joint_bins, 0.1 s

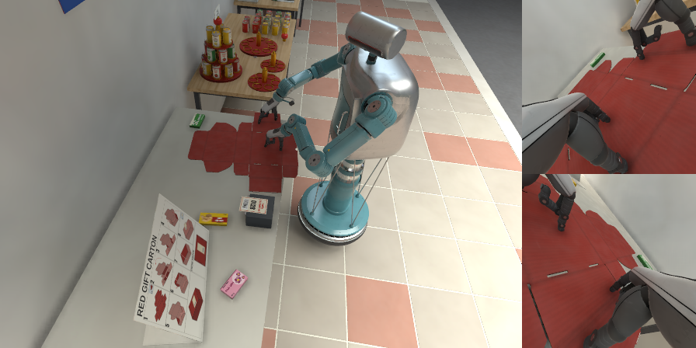R joints 29 46 -44 111 29 -60 30, 473 -208 795, 0 -1 -100, 94 34 0, 60, tips 15 -4 124, 15 98 125, 6 44 74. L joints 52 20 -79 105 13 -79 67, 447 8 797, 1 1 -100, -97 25 0, 47, tips 8 -4 125, 13 -87 128, 6 -45 63. Torso joints 299. Base. Camera 555 1197 1912, -3 -66 -75, -100 0 4

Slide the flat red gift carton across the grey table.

130 130 130 134 131 122 129 136 127 132 129 128 123 129 128 128 127 130 129 129 133 131 124 128 109 128 128 128 128 128 128 128 128 128 128 128 128 128
